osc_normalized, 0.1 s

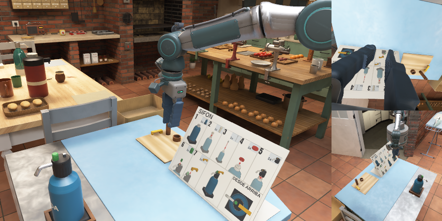R 279 -701 1113, -1 -5 -100, -26 -96 5, 26. Base. Camera 824 -112 1496, -61 -68 -40, -75 66 3

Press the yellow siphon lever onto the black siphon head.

[0.000, 0.000, 0.000, 0.000, 0.000, 0.000, 0.42, -0.166, 0.010, 0.014]
